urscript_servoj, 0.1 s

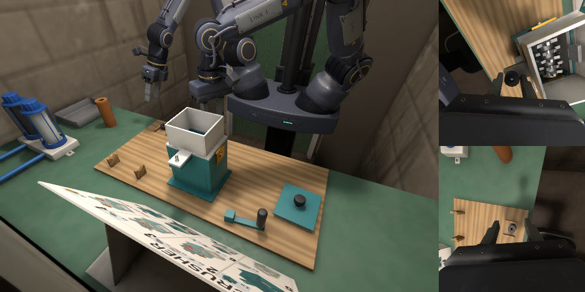R joints 30 5 -3 120 -38 28 72, 358 -453 145, 26 -22 -94, -95 -23 -21, 54. L joints -40 53 4 72 -20 70 114, 452 -123 181, 0 0 -100, 88 -48 0, 37. Torso joints 511. Camera 917 147 513, -68 -37 -63, -46 89 -2
servoj([0.5270, 0.0904, -0.0591, 2.0924, -0.6623, 0.4934, 1.2479]) # right
rq_move(129) # right
servoj([-0.6949, 0.9283, 0.0760, 1.2563, -0.3419, 1.2214, 1.9819]) # left
rq_move(169) # left
set_torso([0.511])

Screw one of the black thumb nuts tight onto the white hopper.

servoj([-0.6977, 0.9254, 0.0746, 1.2617, -0.3447, 1.2132, 1.9865]) # left
rq_move(255) # left
